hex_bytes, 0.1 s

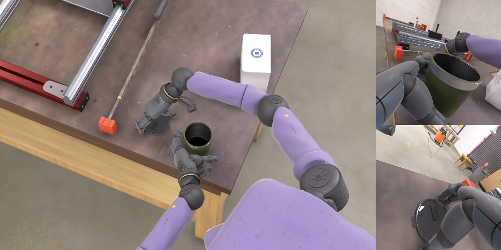R -97 1786 882, -3 100 0, -90 -3 -43, 83, tips 17 -19 100, 26 97 103, 7 97 103. L 30 1697 760, 52 50 70, 80 0 -60, 83, tips 17 25 96, 26 -105 98, 7 -105 98. Camera 1794, 0 90 44, 100 0 0

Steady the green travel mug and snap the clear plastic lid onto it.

80080080080080080000080080080080080C7FF800813802806809800800800800000800800800800800800800800800
